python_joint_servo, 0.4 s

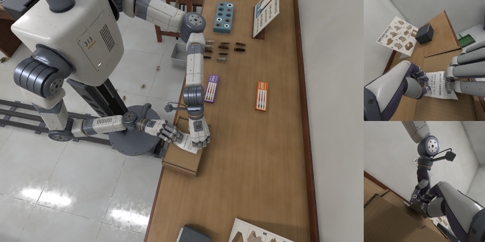R joints -20 15 -25 119 83 29 -86, 478 -141 913, 88 -4 -47, 47 6 88, 0, tips 15 48 121, 20 56 126, 4 57 126, -12 51 121, -27 51 109. L joints 73 9 -89 80 62 -49 19, 559 -136 906, 1 -2 -100, -54 84 -2, 12, tips 15 -33 125, 21 -61 125, 4 -61 125, -12 -61 122, -28 -63 109. Torso joints 726. Base. Camera 629 -394 1676, -18 38 -90, 93 38 -3
right.servo_j([-0.346, 0.261, -0.428, 2.069, 1.453, 0.498, -1.504])
right.gripper.move(0.000)
right.move_thumb(0.015, 0.048, 0.121)
right.move_index(0.020, 0.056, 0.126)
right.move_middle(0.004, 0.057, 0.126)
right.move_ring(-0.012, 0.051, 0.121)
right.move_little(-0.027, 0.051, 0.109)
left.servo_j([1.276, 0.164, -1.552, 1.404, 1.087, -0.847, 0.335])
left.gripper.move(0.012)
left.move_thumb(0.015, -0.033, 0.125)
left.move_index(0.021, -0.061, 0.125)
left.move_middle(0.004, -0.061, 0.125)
left.move_ring(-0.012, -0.061, 0.122)
left.move_little(-0.028, -0.063, 0.109)
torso.move(0.726)
base.move(0.000, 0.000, 0.000)

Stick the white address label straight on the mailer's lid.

right.servo_j([-0.343, 0.261, -0.426, 2.066, 1.457, 0.496, -1.503])
right.move_thumb(0.014, 0.047, 0.122)
right.move_index(0.020, 0.057, 0.126)
right.move_ring(-0.012, 0.052, 0.120)
right.move_little(-0.027, 0.052, 0.109)
left.servo_j([1.246, 0.133, -1.564, 1.351, 1.063, -0.828, 0.334])
left.gripper.move(0.013)
left.move_thumb(0.015, -0.033, 0.124)
left.move_index(0.021, -0.061, 0.126)
left.move_middle(0.004, -0.061, 0.126)
